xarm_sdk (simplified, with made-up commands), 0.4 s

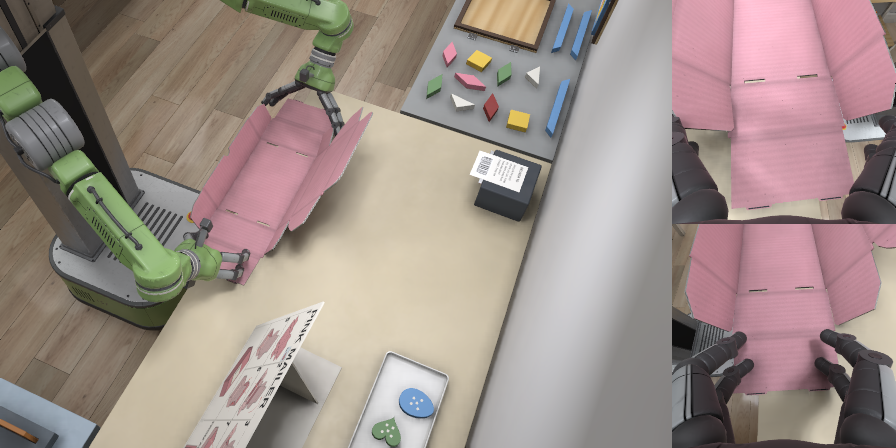R 519 -210 29, 2 66 -75, 100 -2 0, 82, tips 18 -49 146, 18 49 147, -18 45 147, -18 -46 147. L 519 194 20, -6 -64 -77, -99 11 -1, 126, tips 19 101 127, 18 -105 127, -18 -102 129, -18 100 130. Base. Camera 971 -722 1179, -19 50 -85, 92 39 2
right.set_servo_cartesian([518.9, -210.3, 29.1, 179.9, -41.6, 88.7])
right.set_gripper_position(551)
right.move_thumb(18.3, -49.2, 146.1)
right.move_index(18.4, 48.6, 146.5)
right.move_middle(-18.4, 45.3, 146.7)
right.move_ring(-18.4, -45.9, 146.5)
left.set_servo_cartesian([518.7, 194.4, 19.6, -178.9, -39.7, -96.9])
left.set_gripper_position(850)
left.move_thumb(18.9, 101.2, 127.3)
left.move_index(18.4, -104.5, 126.7)
left.move_middle(-18.4, -102.0, 128.7)
left.move_ring(-18.4, 99.6, 130.4)
base.move(0.0, 0.0, 0.0)

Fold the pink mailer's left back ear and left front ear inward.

right.set_servo_cartesian([513.1, -207.7, 15.4, 180.3, -41.9, 88.6])
right.set_gripper_position(555)
right.move_thumb(18.3, -49.0, 146.1)
right.move_index(18.4, 48.8, 146.5)
right.move_middle(-18.4, 40.2, 147.5)
right.move_ring(-18.4, -37.1, 147.3)
left.set_servo_cartesian([521.6, 160.9, 25.4, -179.9, -45.4, -89.1])
left.move_thumb(18.9, 101.3, 127.2)
left.move_index(18.4, -101.5, 128.7)
left.move_middle(-18.4, -102.3, 128.4)
left.move_ring(-18.4, 102.0, 128.1)
base.move(-0.1, 0.0, 0.0)
